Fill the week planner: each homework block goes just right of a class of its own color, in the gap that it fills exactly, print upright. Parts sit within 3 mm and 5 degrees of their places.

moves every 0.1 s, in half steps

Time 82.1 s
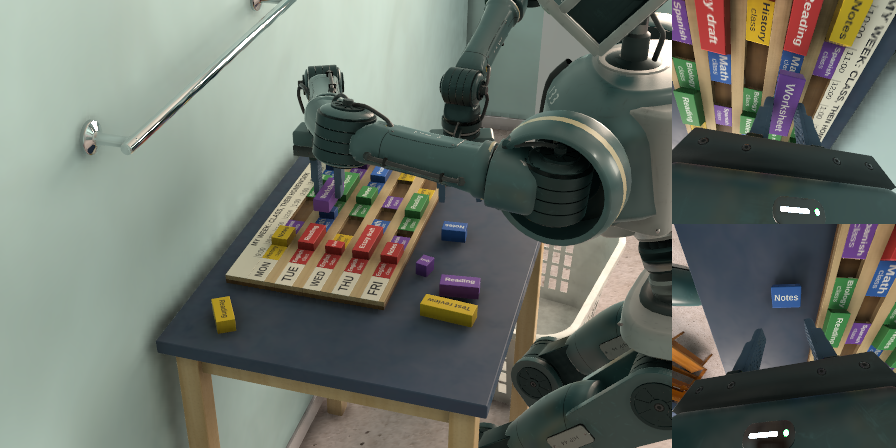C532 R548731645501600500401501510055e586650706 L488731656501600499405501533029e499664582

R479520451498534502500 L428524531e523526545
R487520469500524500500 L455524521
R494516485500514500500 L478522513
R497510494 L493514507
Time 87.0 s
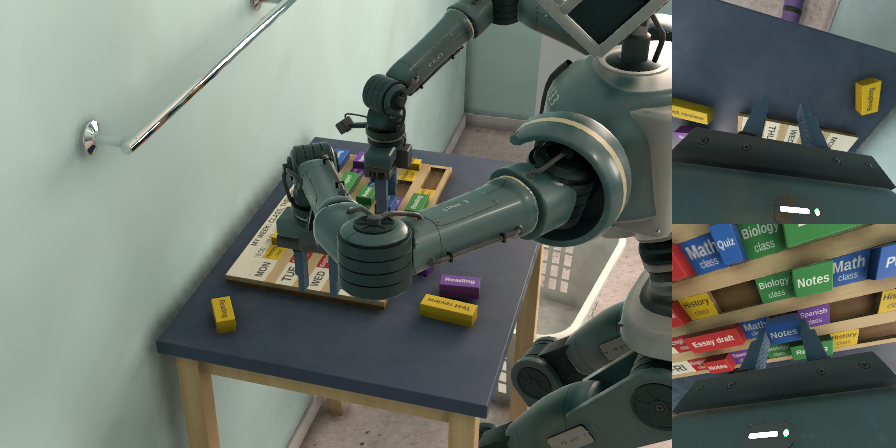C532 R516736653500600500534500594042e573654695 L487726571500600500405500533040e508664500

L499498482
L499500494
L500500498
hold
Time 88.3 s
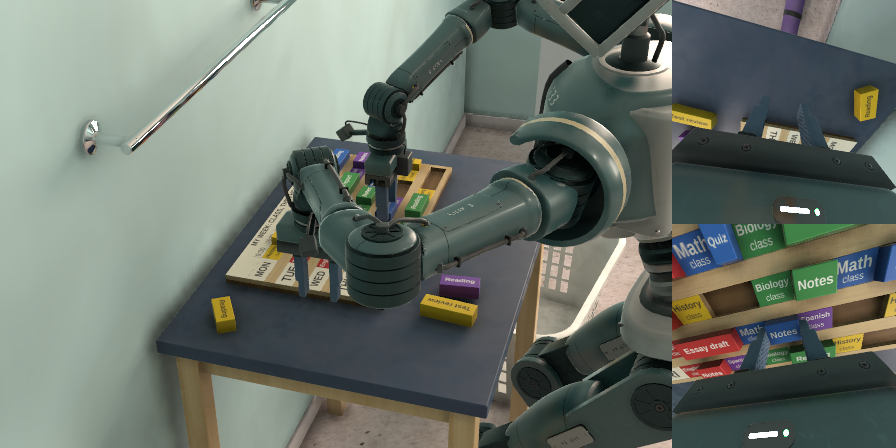C532 R516740654500600500533500594042e572656694 L487726569500600500405500532040e509665498

hold
hold
R500500500
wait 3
R500500500500500500535 L500500500500500500537
hold
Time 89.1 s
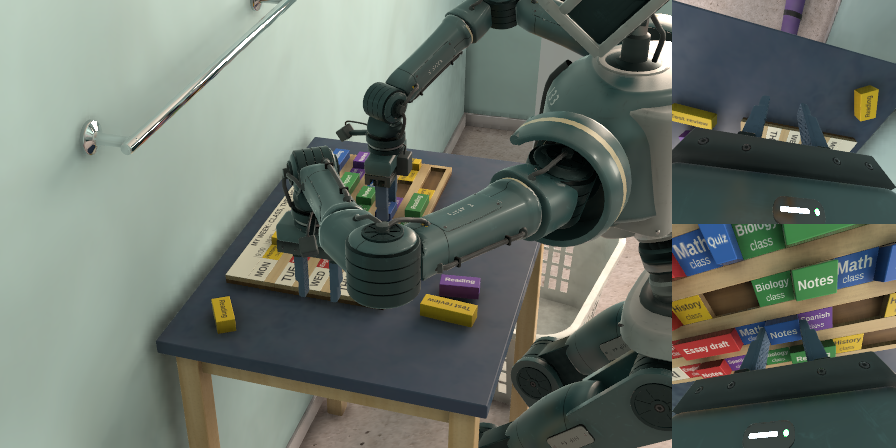C532 R516740654500600501533500594042e572656694 L487726569500600500405500532044e509665498

hold
hold
hold
hold
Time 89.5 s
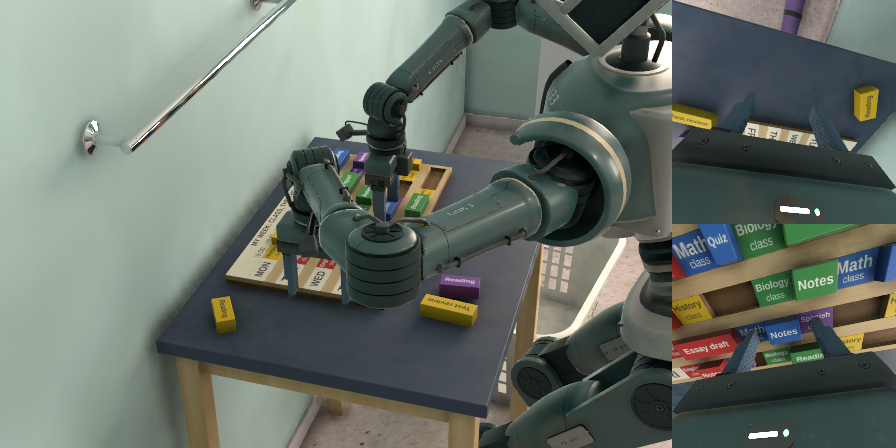C532 R516740654500600501533500594077e572656694 L487726569500600500405500532077e509665498

hold
hold
R500494500 L498500500500502500500
R500480500 L492502503500508500500
R502466498500498500500 L479504507500520500500
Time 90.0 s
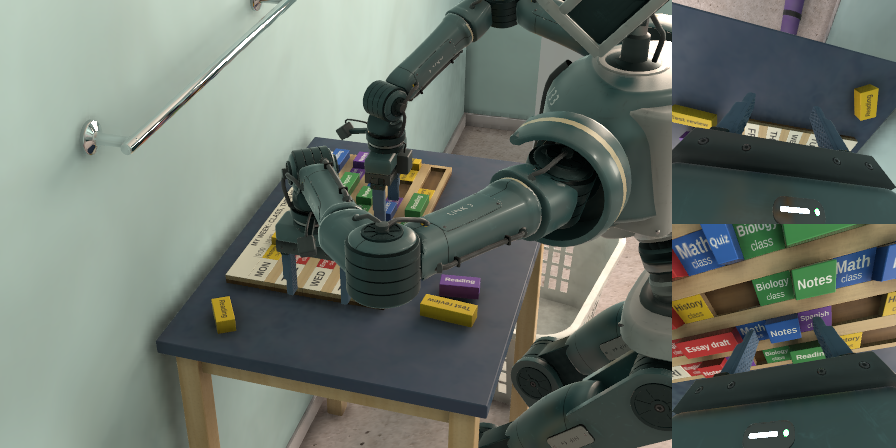C532 R516738654500600501533500594077e572655695 L487726569500600500406500535077e509664498

R505456491500490500500 L458506514500538500500
R511458478500474500500 L436510519500550500500
R523470452500450500500 L421512526500556500500
R534486428498430500500 L415510526500558502500
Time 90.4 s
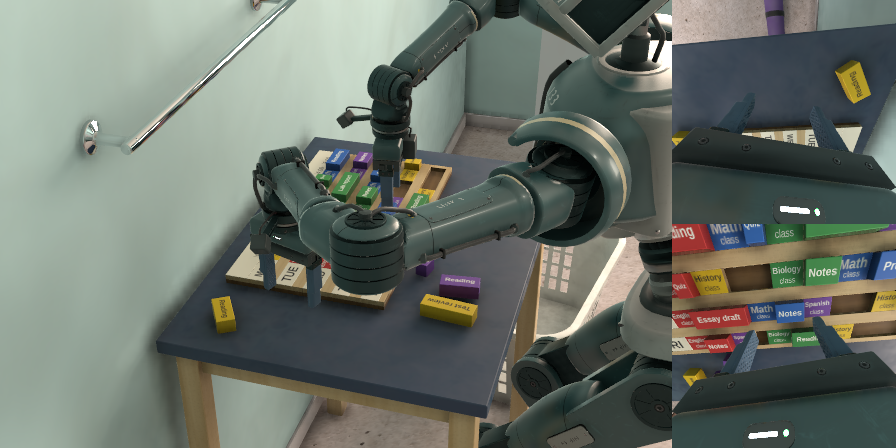C532 R519730648500600500514500599077e573650694 L474728573500600499423501564077e504664505

R544496411498422500500 L413508527500558502500e469496553
R548500402500420500500 L413508527500558500500e468494561
R550500396500418500500 L419512526500558500500e474498556
R548500398500420500500 L430516522502552502500
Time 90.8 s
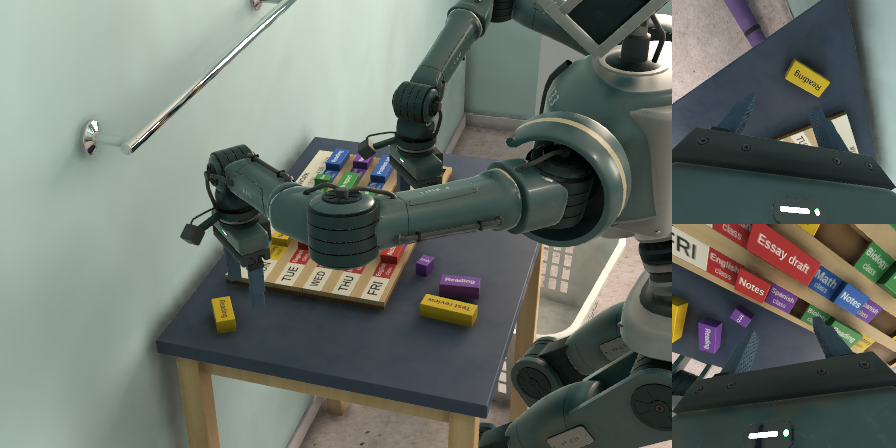C532 R527729631500600500463500593077e568650687 L458730578501600499452501587077e497664517

R550500398498420500500 L448522518502542502500
R548502402498422498500 L465526511500528502500
R544506411500424498500 L480520505500516502500
R537514422500432500500 L490514501500508502500
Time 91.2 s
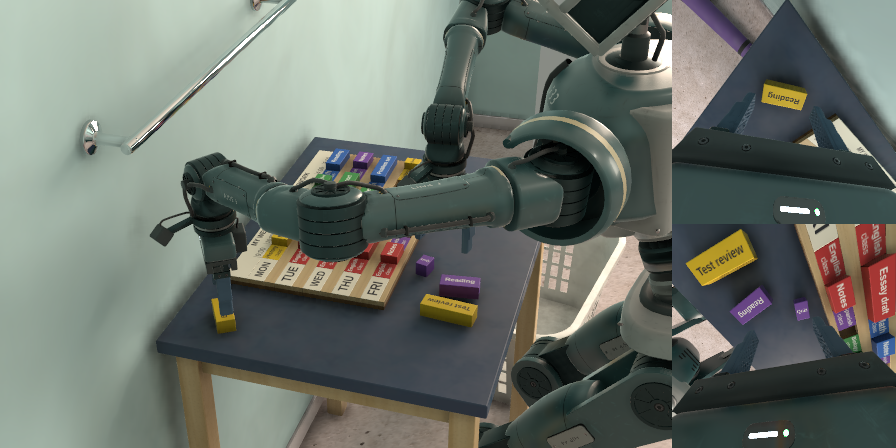C532 R539730607500600500414500551077e560652675 L448734581500600500478500598077e494666524

R530522441498446500500
R519524461498462500500
R511520478500478500500
R505514489500490500500
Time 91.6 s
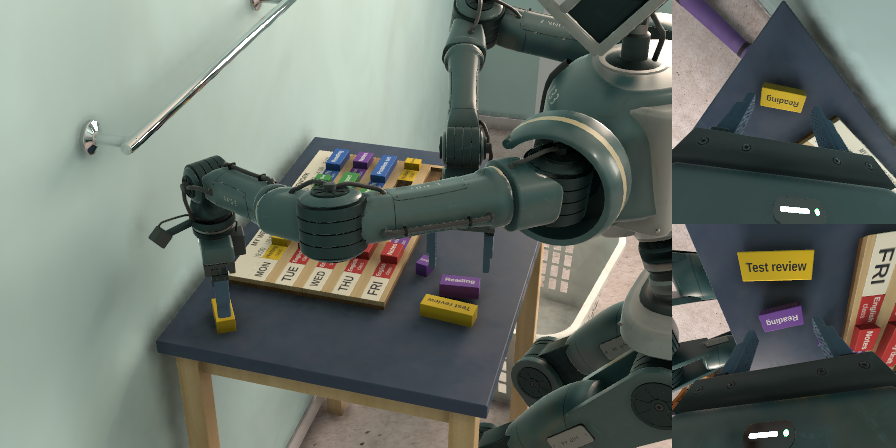C532 R543734597500600500402500522077e557655667 L448735581500600500479500598077e494666524

hold
hold
hold
R500504498 L500510500500498500500
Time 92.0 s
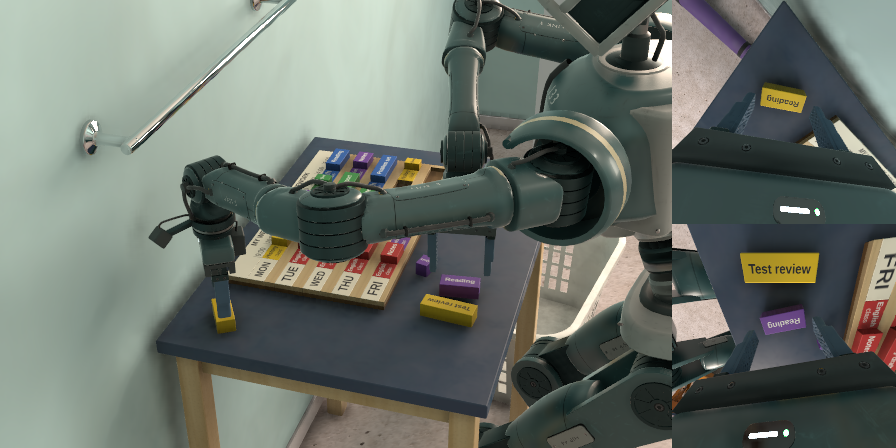C532 R543735597500600500402500521077e556656666 L448735581500600500479500598077e494666524

R501510494 L502520498
R501516494 L502528498500498498500
R502518498 L500528498
R500522500 L500524500
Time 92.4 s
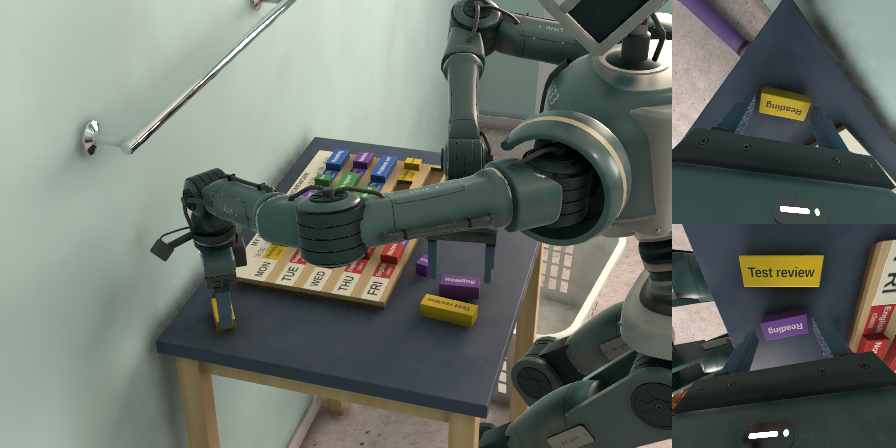C532 R544738596500600500402500521077e556657665 L448741581501600500477500597077e494669525

R500526500 L500514500
R500522500 L500506500
R500512500
R500504500
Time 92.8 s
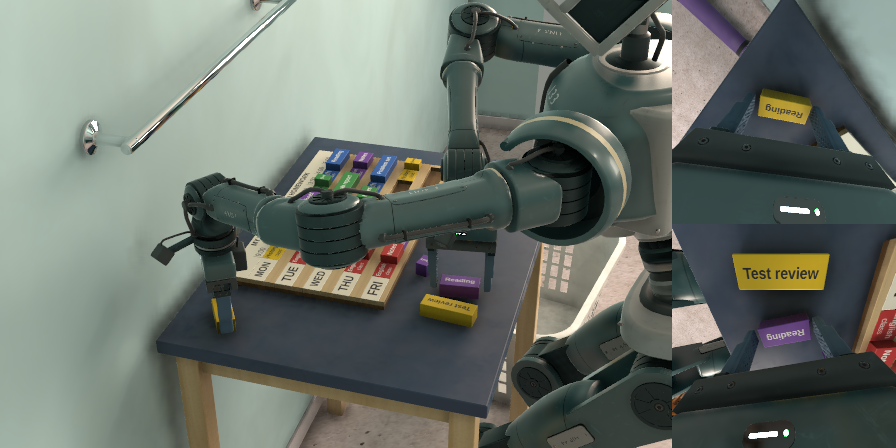C532 R544743596500600500402500521077e555660664 L448742581500600500478500597077e494669525

R500502500
hold
hold
R500500500500500500475 L500500500500500500475
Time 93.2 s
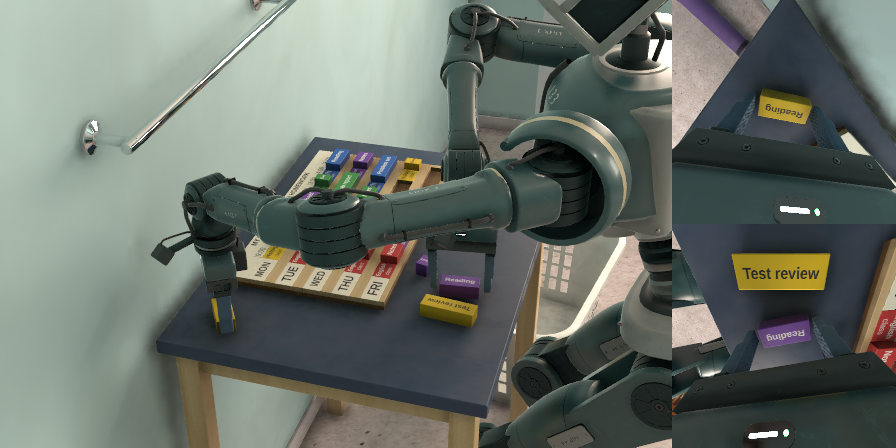C532 R544743596500600500402500521077e555660664 L448742581500600500478500597077e494669525

hold
hold
hold
R500494500 L500496502
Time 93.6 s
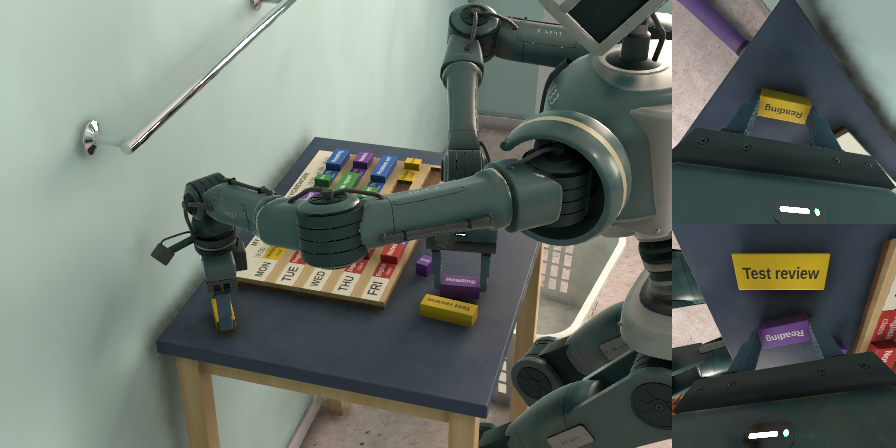C532 R544743596500600500402500521064e555660664 L448742581500600500478500597064e494669525

R500472500e505476503 L500474502
R498448502 L500448500e503476493
R497442508500494500500 L500436498e503468493
R497450521500484500500 L500442500
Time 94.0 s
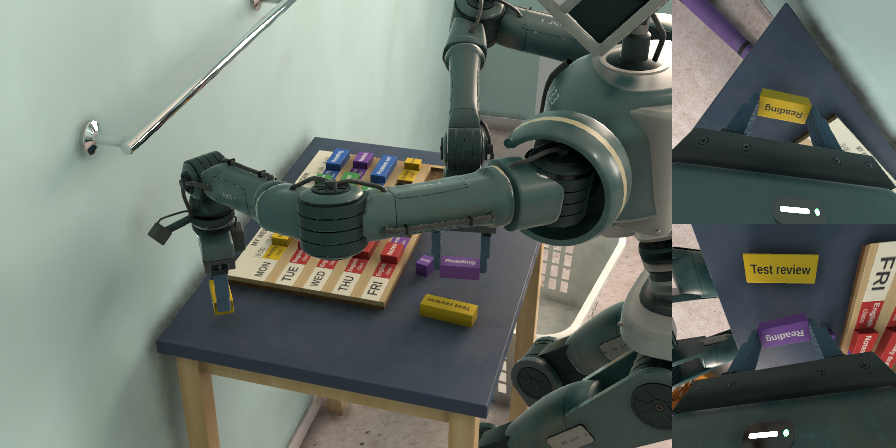C532 R543734597500600500402500519064e557654666 L448733581500600500478500597064e495665524

R489468548500468500500 L500464500
R481482578500454500500 L500480500
R474494603500446498500
R471498617500442500500
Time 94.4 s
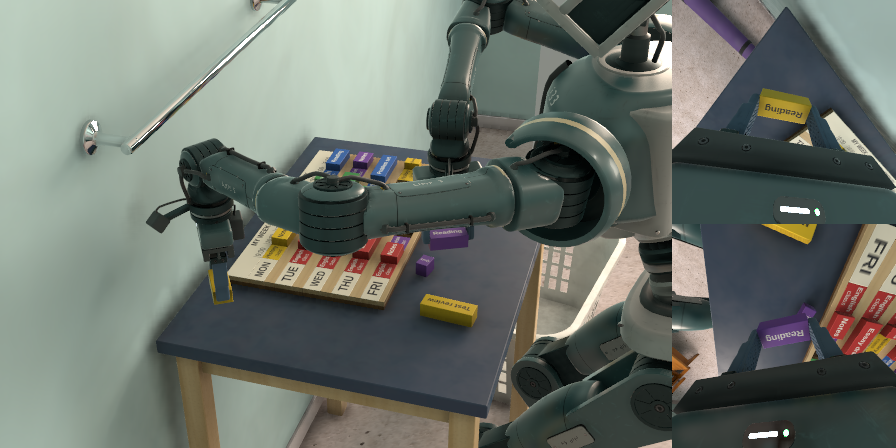C532 R540729612500600500401500489064e563653680 L448728581500600500478500597064e495663523

R471502621500442500500
R471502623500442500500 L500500500
R469502624500442500500
R469500622500442502500
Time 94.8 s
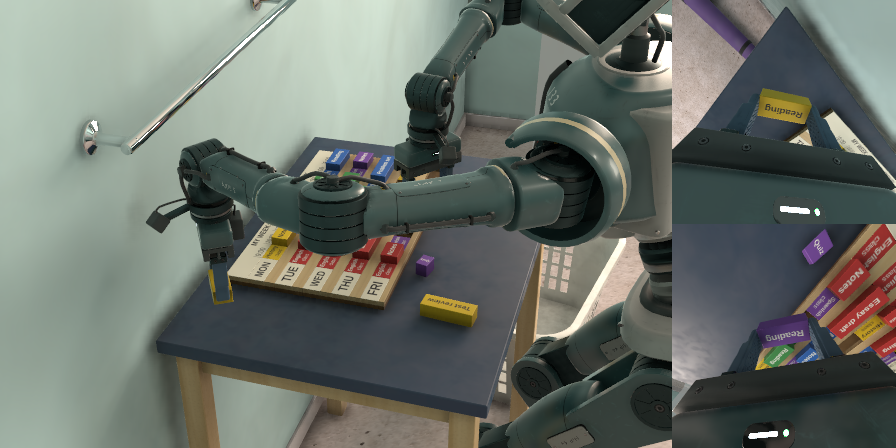C532 R533729642500600499417500445064e575655698 L448728581500600500478500597064e495663524

R469500622500440502500
R471502621500440500500
R474508611502444500500e539510531
R476514598502448502500e529508522
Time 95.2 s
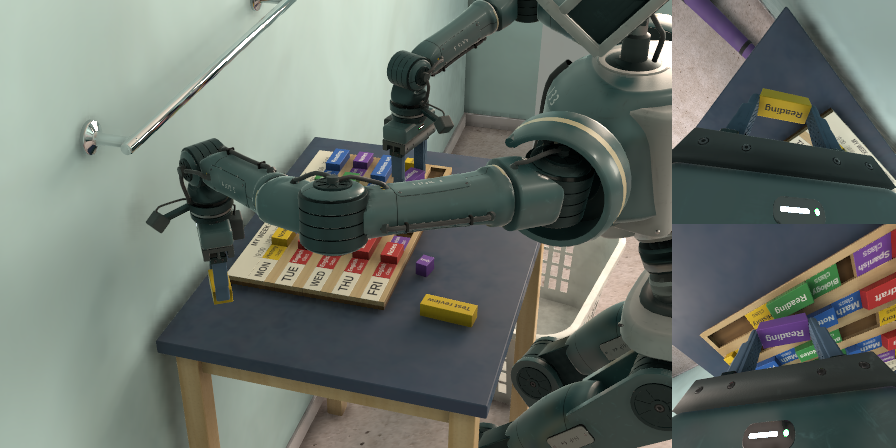C532 R528730664501600499443500418064e586658708 L448728581500600500478500597064e495663524

R481522576500456502500
R485528553500466500500
R490526532502478500500
R496518515500490500500
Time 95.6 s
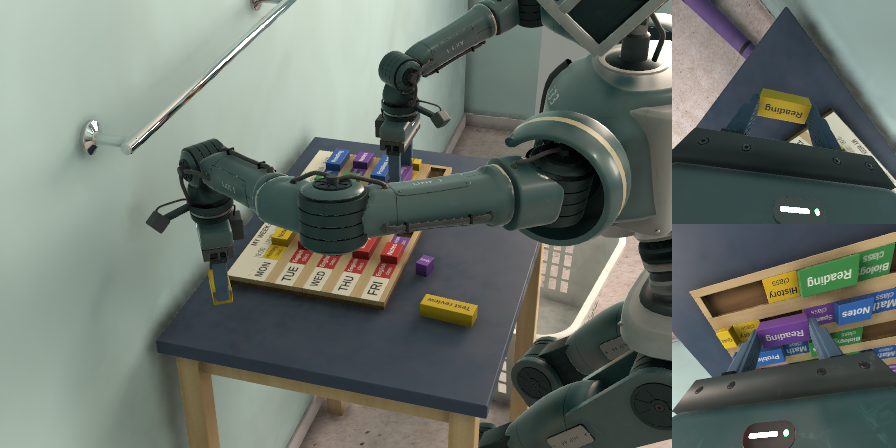C532 R525736677501600500466500406064e589661710 L448728581500600500478500597064e495663524

R501510504
R500504502
hold
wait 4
R500502500502500502500
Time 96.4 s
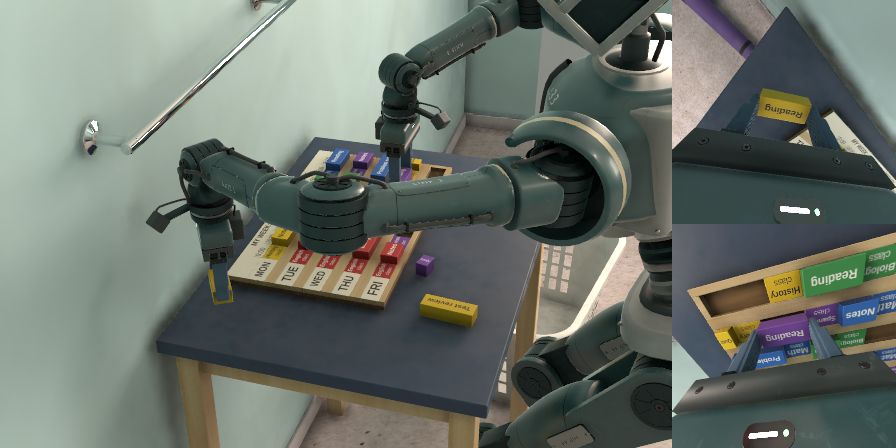C532 R525737677501600499466500406064e589662710 L448728581500600500478500597064e495663524

R500506500
R500510500
R500514500
R500516500
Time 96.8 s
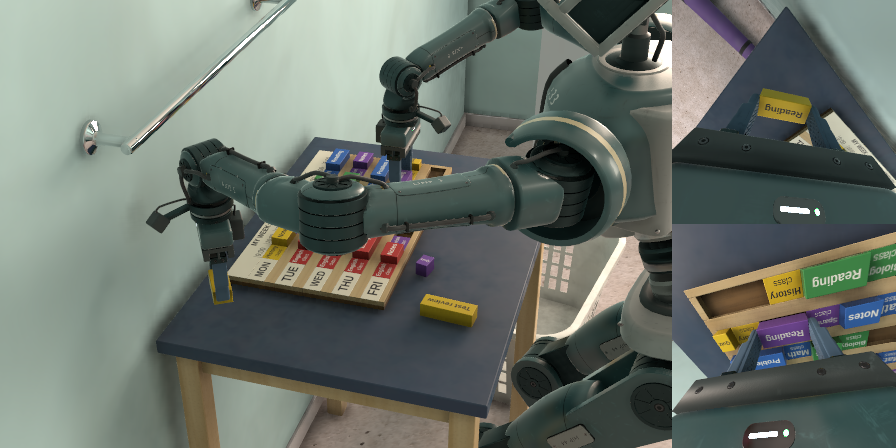C532 R525738677500600501466501406064e589663710 L448728581500600500478500597064e495663524

R500518500
hold
hold
hold
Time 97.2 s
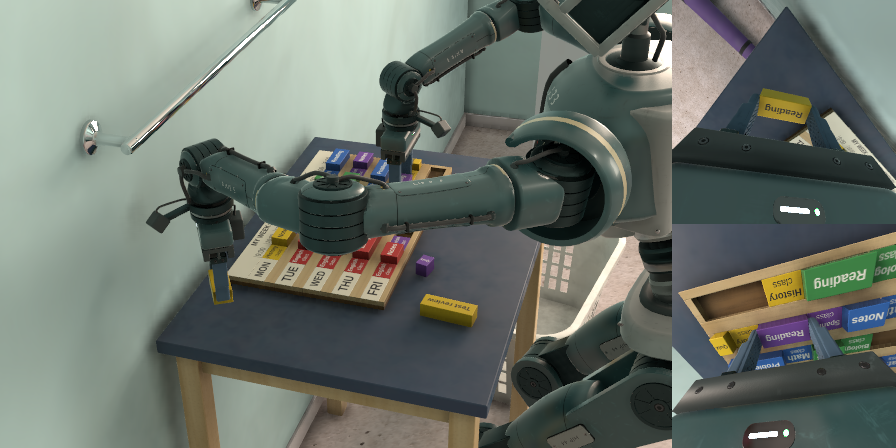C532 R525740677500600501466501406064e588664710 L448728581500600500478500597064e495663524

R500502500500500500535
hold
hold
R500500500
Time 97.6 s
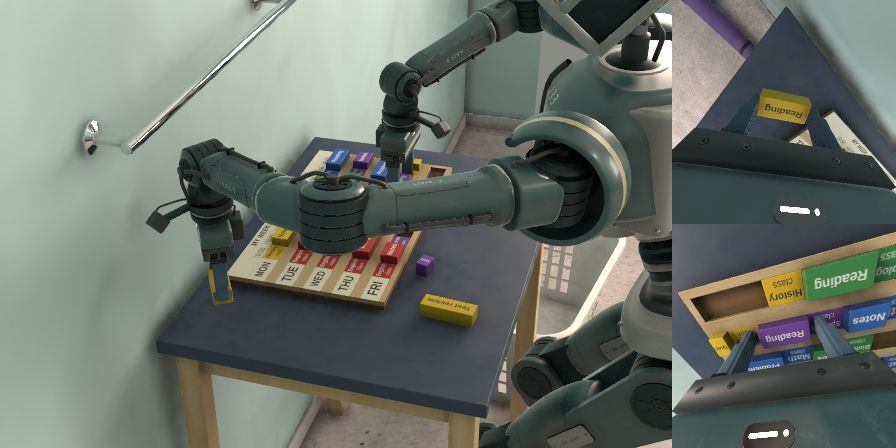C532 R525741677500600501466501406086e588664710 L448728581500600500478500597064e495663524

hold
hold
R500496500 L500500502500498500500
R500482500 L503500506500490500500
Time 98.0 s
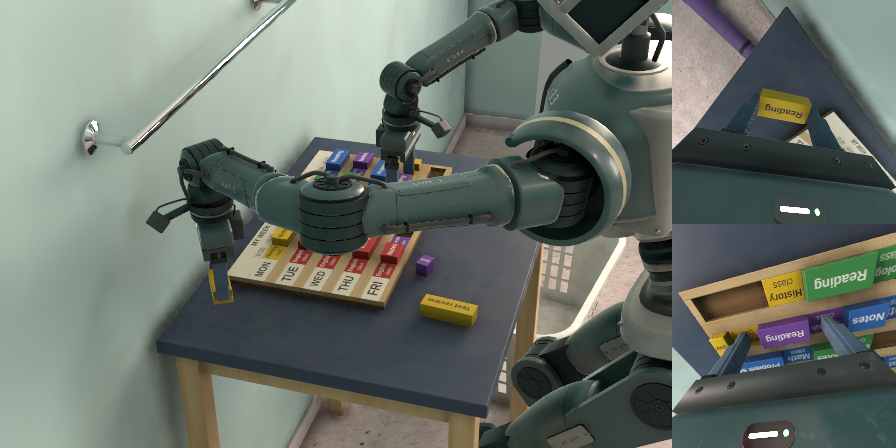C532 R525740677500600501466501406099e589664710 L448728581500600500477500597064e495663524

R500466500500498500500 L510500513500478500500
R501452494500494500500 L529500532500452500500
R503448481500488502500 L546500552500428500500
R506460457501476506500 L558502568500416500500
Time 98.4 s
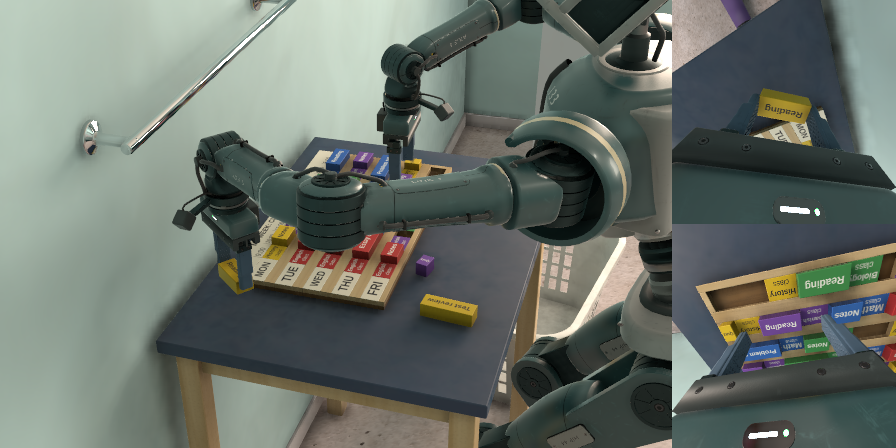C532 R525731676499600501471500404099e590660710 L453728588500600500447500585064e494663526

R510480428501464508500 L566502579500412500500e491490538
R513494407501458510500 L566502581500410500500e491484548
R513498393500454514500e471488478 L569500583500408500500
R514498389498454514500 L568502581500408500500
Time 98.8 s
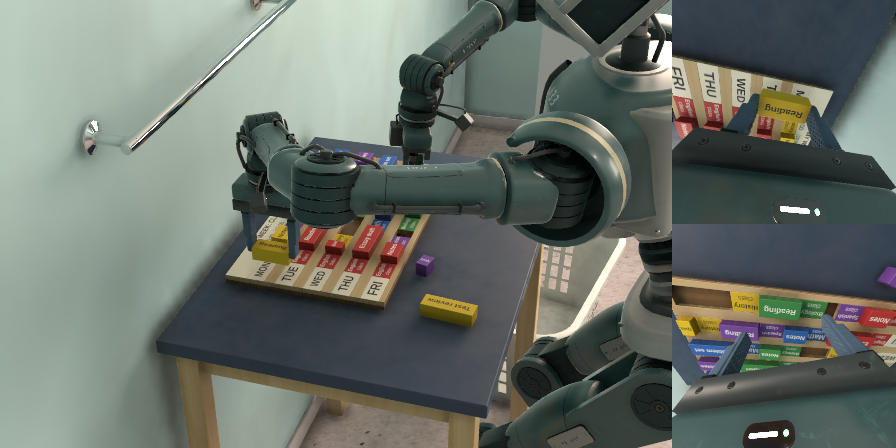C532 R527728654490599500504500400099e585657707 L470729607499600500404500526064e492661535

R514500389498456512500 L568502579500410500500
R514500389496456513500 L568502581502410498500
R514500391496454513500 L568502581502410500500
R516500389494454513500 L568502581500408500500e503492578
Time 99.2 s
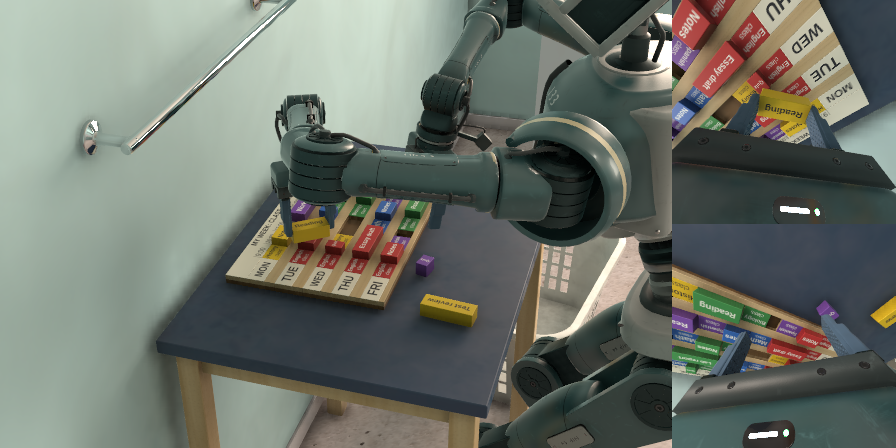C532 R530728630482598493537501407099e576657699 L484729624500600500408500462064e491660549

R516500387492454513500 L566502579500408500500e508490582
R514500389492454511500 L564506576500410500500e511496577
R514500389492454511500 L556514567502416500500e513498565
R514498389490456512500 L542522551502432500500e512508553
